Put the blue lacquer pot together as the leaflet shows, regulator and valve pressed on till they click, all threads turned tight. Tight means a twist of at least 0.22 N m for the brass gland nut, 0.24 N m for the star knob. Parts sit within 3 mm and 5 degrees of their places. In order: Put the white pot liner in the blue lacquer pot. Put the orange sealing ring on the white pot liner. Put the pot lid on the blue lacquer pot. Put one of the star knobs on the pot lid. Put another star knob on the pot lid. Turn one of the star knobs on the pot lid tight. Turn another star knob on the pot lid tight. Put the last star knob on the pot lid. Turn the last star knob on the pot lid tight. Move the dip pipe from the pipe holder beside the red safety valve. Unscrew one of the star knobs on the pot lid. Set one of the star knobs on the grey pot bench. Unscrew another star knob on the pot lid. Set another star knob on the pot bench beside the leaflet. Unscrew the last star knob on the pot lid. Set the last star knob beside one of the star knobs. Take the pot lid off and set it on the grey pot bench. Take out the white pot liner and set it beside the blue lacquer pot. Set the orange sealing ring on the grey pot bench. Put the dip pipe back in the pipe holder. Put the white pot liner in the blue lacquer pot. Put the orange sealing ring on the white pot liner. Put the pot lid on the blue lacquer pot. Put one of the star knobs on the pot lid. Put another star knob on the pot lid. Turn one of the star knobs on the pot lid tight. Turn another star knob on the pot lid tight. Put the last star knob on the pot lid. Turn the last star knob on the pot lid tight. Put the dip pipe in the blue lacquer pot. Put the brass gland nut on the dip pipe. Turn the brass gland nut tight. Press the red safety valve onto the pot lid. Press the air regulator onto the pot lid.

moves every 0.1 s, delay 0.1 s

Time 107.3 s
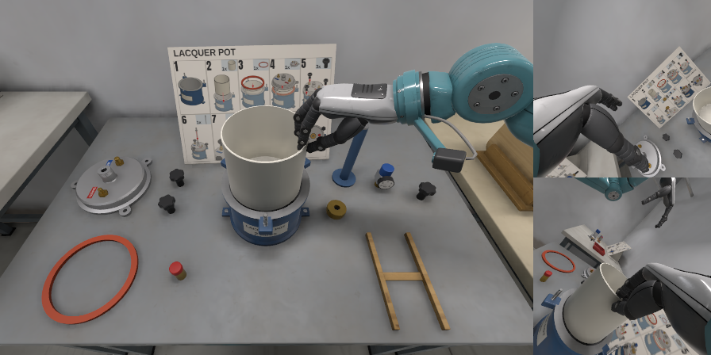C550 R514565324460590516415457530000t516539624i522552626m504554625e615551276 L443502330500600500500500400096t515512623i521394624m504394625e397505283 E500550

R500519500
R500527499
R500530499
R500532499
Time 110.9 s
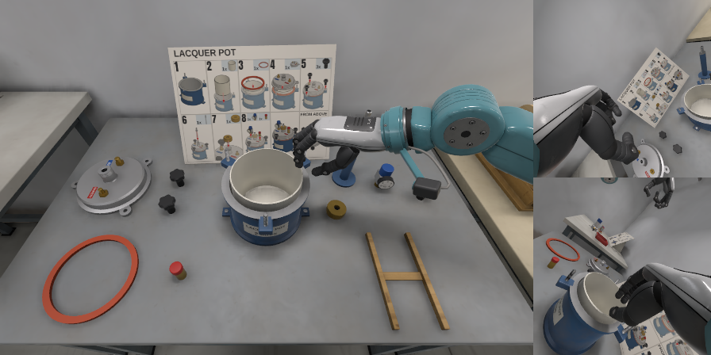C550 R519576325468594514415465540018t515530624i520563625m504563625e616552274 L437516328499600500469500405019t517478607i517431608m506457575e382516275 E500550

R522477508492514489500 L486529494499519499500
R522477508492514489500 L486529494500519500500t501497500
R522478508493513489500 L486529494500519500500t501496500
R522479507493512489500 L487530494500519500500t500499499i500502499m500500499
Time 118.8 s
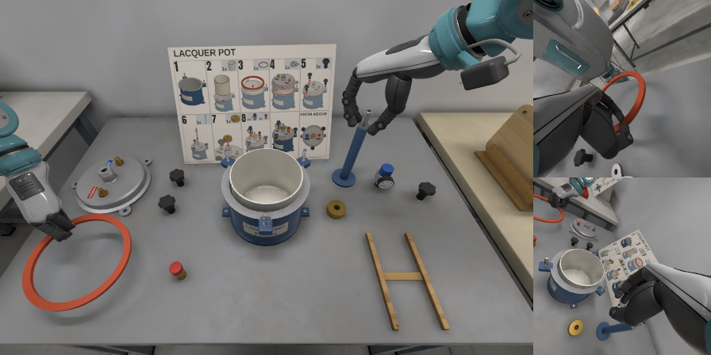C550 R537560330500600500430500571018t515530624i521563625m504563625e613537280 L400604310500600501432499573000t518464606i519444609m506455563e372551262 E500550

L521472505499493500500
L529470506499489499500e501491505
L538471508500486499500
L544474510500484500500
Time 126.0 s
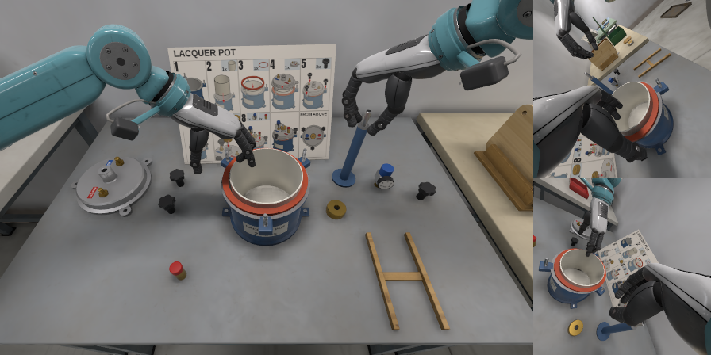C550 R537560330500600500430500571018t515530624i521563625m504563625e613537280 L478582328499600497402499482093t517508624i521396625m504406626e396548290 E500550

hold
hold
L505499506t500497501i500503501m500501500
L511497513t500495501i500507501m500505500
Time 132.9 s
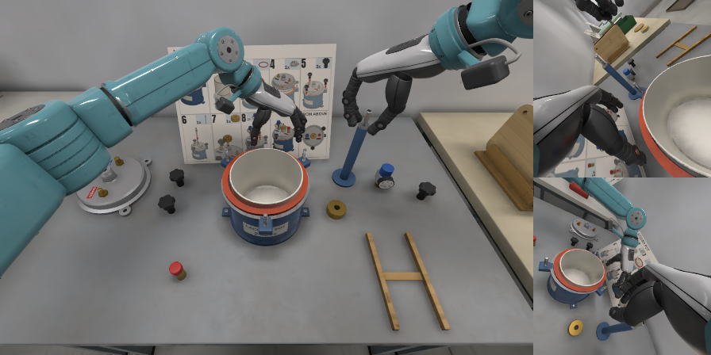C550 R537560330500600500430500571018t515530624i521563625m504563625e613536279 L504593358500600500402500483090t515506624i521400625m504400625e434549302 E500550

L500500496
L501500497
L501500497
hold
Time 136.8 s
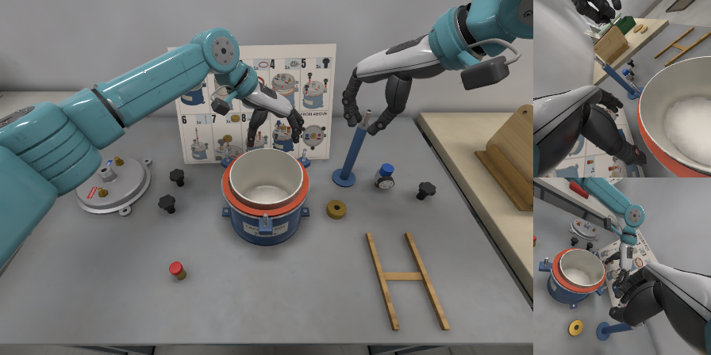C550 R537560330500600500430500571018t515530624i521563625m504563625e613536279 L502590357500600500401500483090t515506624i521400625m504400625e431548303 E500550

L500483500
L500485500
L500491500
hold
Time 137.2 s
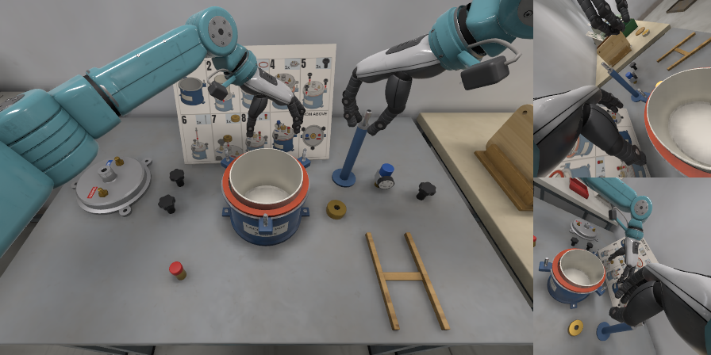C550 R537560330500600500430500571018t515530624i521563625m504563625e613536279 L502583357500600500402500483090t515506624i521400625m504400625e431545303 E500550

hold
hold
hold
L491501499t500494500i500506500m500506500
L480502499t500488500i500511500m500511500
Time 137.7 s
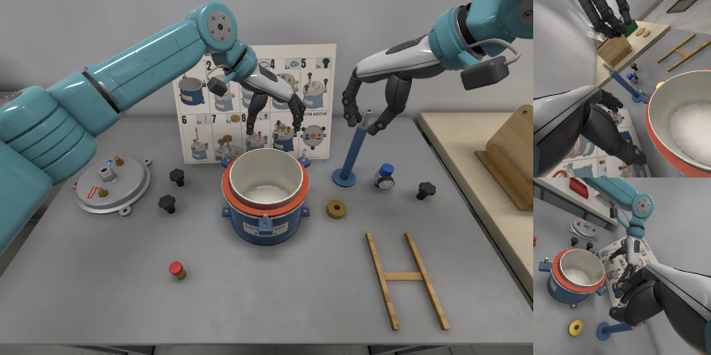C550 R537560330500600500430500571018t515530624i521563625m504563625e613536279 L501583357500600500401500483088t515504624i521402626m504402625e430545303 E500550

L466504499500498499500t500488500i500511500m500512500
L456505498t500489500i500511500m500512500e460505491
L448506497500498500500t500488500i500512500m500512500
L446506497500498500500t500496500i500502500m500501500
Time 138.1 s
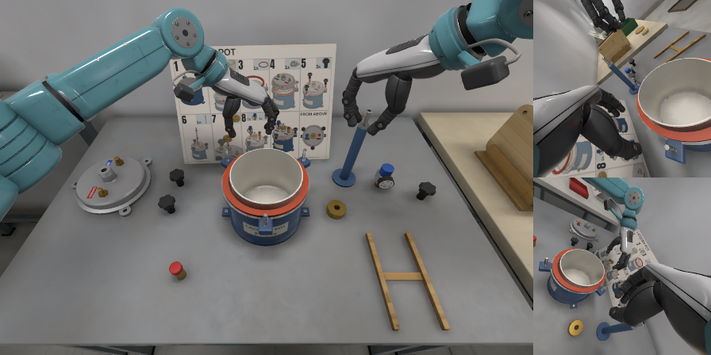C550 R537560330500600500430500571018t515530624i521563625m504563625e614536279 L481585356500600501402501480054t515488625i521419626m504419625e415547299 E500550

L446506496499497500500t501483498i500510499m500505499
L446507496499497500500t500499500i500504500m500504500
L446506497500497500500t500498500i500503500m500502500
L445507497t501486497i500511498m500507499e470500482
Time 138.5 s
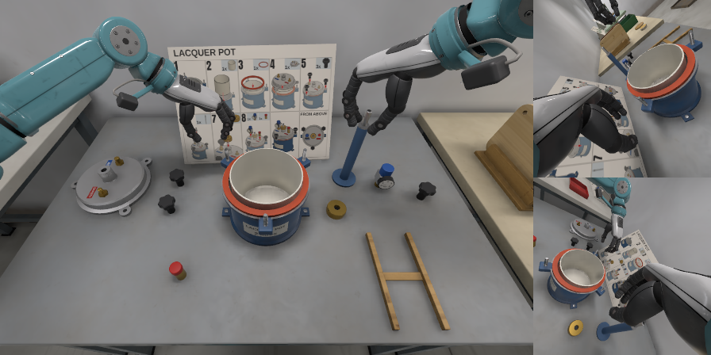C550 R537560330500600500430500571018t515530624i521563625m504563625e614536279 L461588355501600501403501476045t515482624i521423625m504422625e399550292 E500550

L446506497499498501500t500501500i500499500m500501500
L446506497499497501500
L446506497500497500500
L445506497500498500500
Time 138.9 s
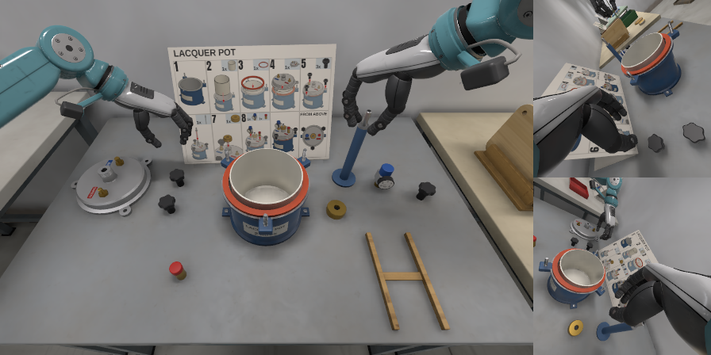C550 R537560330500600500430500571018t515530624i521563625m504563625e614536279 L435591353501600501404501472045t515482624i521423625m504423625e389550284 E500550

L446506497500498500500
L447506497499497501500e486496487
L446507497499497501500e489495490
L447506497500497500500
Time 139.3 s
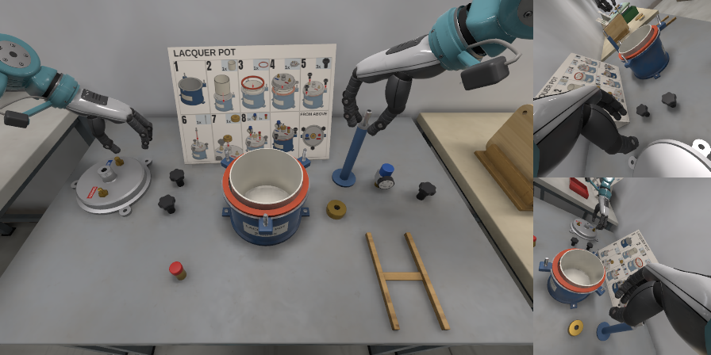C550 R537560330500600500430500571018t515530624i521563625m504563625e614536279 L412593352501600500405500469046t515483624i521422625m504423625e383550278 E500550

L453509497500498500500
L462512498
L475516499500499501500
L487519499
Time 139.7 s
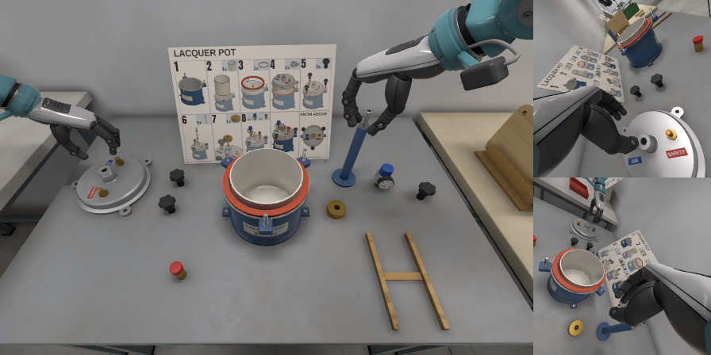C550 R537560330500600500430500571018t515530624i521563625m504563625e614536279 L398598351501600500406501467046t515483624i521422625m504423625e382551277 E500550

L494520500
L498518501
L500511500
hold
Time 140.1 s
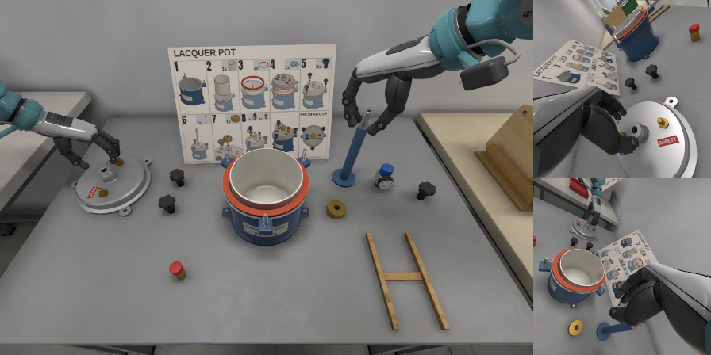C550 R537560330500600500430500571018t515530624i521563625m504563625e614536279 L397605351500600500406500467046t515483624i521422625m504423625e383553277 E500550

L500500500
hold
hold
hold
L500505500t500498500i500503500m500502500
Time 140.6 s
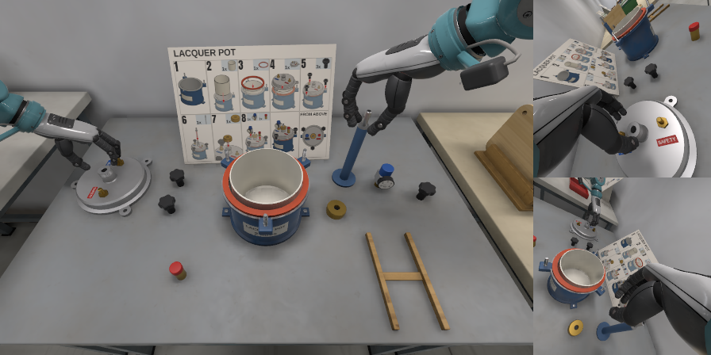C550 R537560330500600500430500571018t515530624i521563625m504563625e613536279 L397605352500600500406500467046t515483624i521423625m504423625e383553277 E500550

L500512500t500495500i500505500m500505500
L500516500
L500517500t500499500i500501500m500499500
L501516500500499500500t501491499i500506499m500502500
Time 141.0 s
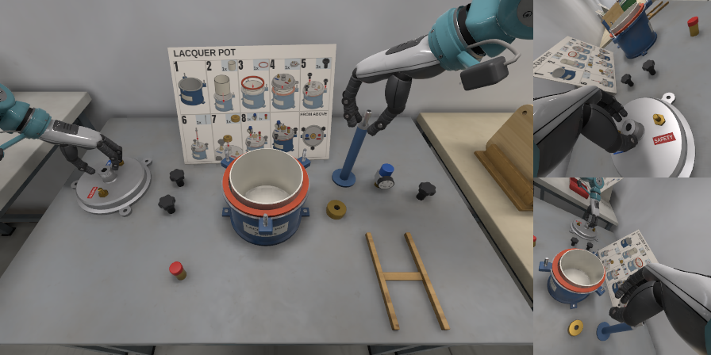C550 R537560330500600500430500571018t515530624i521563625m504563625e614536279 L397612352500600500406500466038t515479624i521427625m504426625e384556278 E500550

L501514500t500499500i500502500
L500508500t500494499i500505499
L500503500t501486497i500509498m500505499
Lt500502500i500499500m500501500
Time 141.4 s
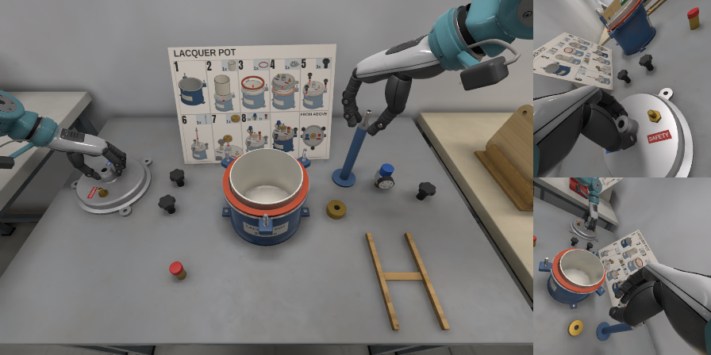C550 R537560330500600500430500571018t515530624i521563625m504563625e614536279 L397615351500600500406500466028t515474624i521433624m504429625e385557278 E500550

Li500496501m500499500
Lt499505501i500495501
Li500498501
Lt500501500
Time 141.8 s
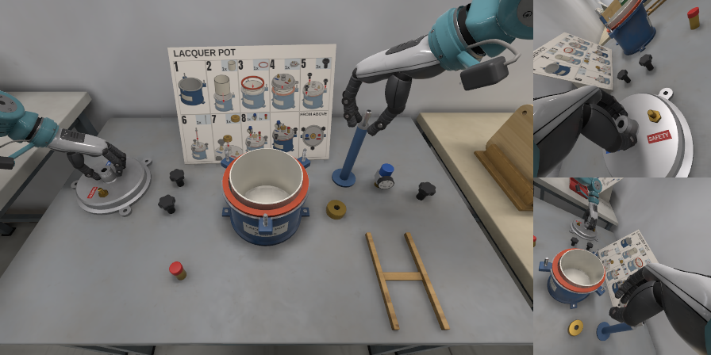C550 R537560330500600500430500571018t515530624i521563625m504563625e614536279 L397615351500600500406500466035t515479624i521428626m504428625e385558278 E500550

Lt500499500
Lt500496500i500504500m500502501
Lt500495500i500507499m500504500
Lt500495500i500507500m500505500
Lt500501500i500506500m500505500
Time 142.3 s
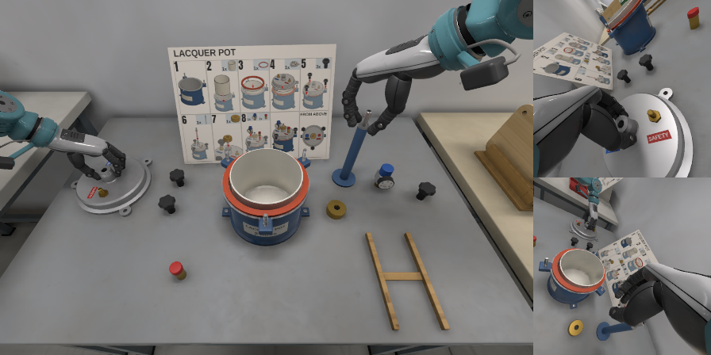C550 R537560330500600500430500571018t515530624i521563625m504563625e614536279 L397615351500600500406500466028t515476625i521434626m504433625e385558278 E500550

Lt500501500i501500500m500505500
Li500499499m500505500
Lm500505500
Lt501494499i500506499m500501499
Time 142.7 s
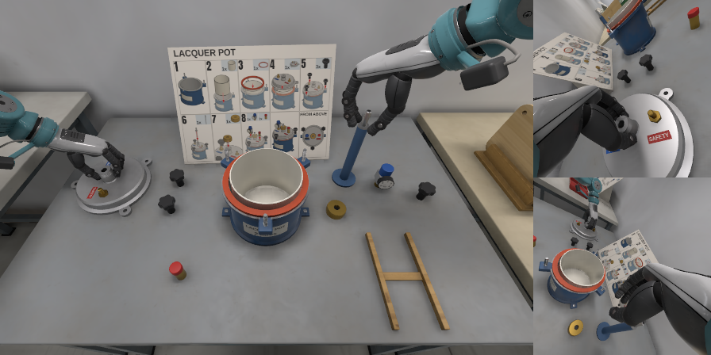C550 R537560330500600500430500571018t515530624i521563625m504563625e613536279 L397615351500600500406500466027t515477625i521433625m504436626e385558278 E500550

Lt501486497i500511498m500503498
Lt501481495i500513497m500505497
Lt502480494i499514496m500507497
Lt502479494i499515495
Lt502480494
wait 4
L500499500
L500498500
L500497500
L500495500t502479494i498516495
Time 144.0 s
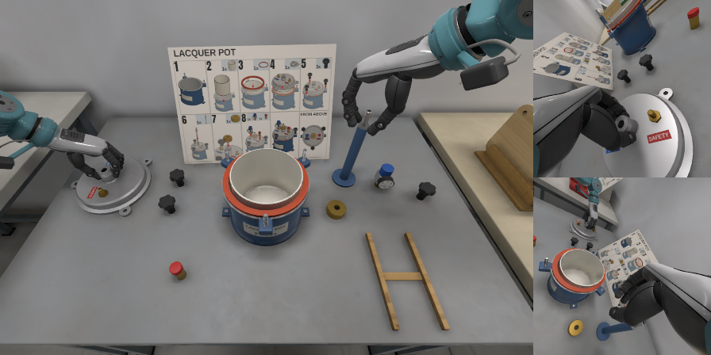C550 R537560330500600500430500571018t515530624i521563625m504563625e614536279 L397615351500600500406500466023t515474624i522435625m504437625e385557278 E500550

L500489500t502476492i498518493m501507497
L501481500t502473491i498520493m501508497
L501472500t503472490i499521492e493486498
L502464499
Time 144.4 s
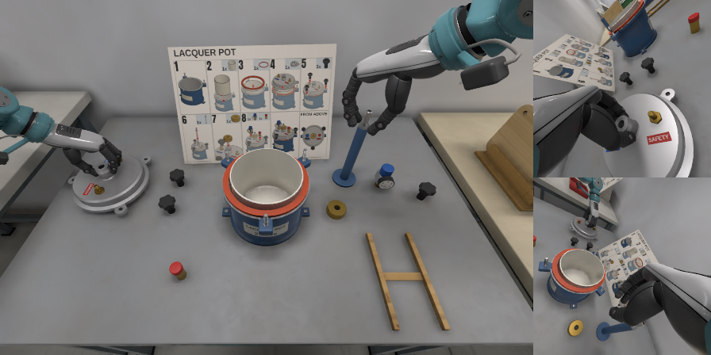C550 R537560330500600500430500571018t515530624i521563625m504563625e614536279 L397609351500600500406500466023t514474624i520436625m504437625e383555277 E500550

L503462498500499500500
L505464497500497500500
L508466495500496500500
L511466493500496500500
